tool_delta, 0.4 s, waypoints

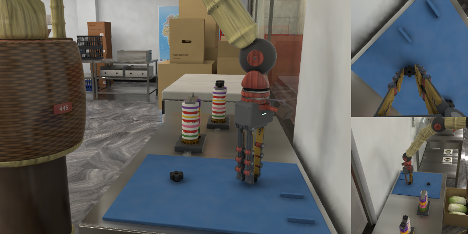R 186 322 722, 1 100 0, -75 1 -66, 32. Base. Camera 361, 0 25 97, 100 0 0

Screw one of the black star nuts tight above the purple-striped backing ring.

R390475391500500471468 B500500500
